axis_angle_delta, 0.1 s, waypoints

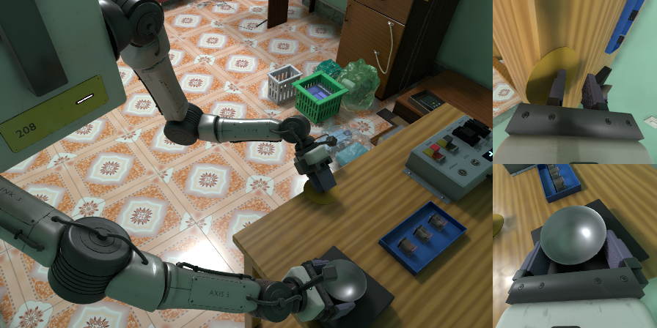R 639 206 63, 39 81 -44, 90 -43 0, 89. L 455 452 29, 78 -16 -61, 60 -13 79, 30. Base. Camera 742 -179 849, -45 49 -74, 74 67 0

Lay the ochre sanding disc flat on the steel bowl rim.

right position: 0.0 0.0 0.0; rotation: 0.19 0.67 -0.71 0.5; gripper: 8.7
left position: -1.2 0.4 1.5; rotation: 0.19 0.93 0.30 0.5; gripper: 3.1
base: 0.0 0.0 0.0
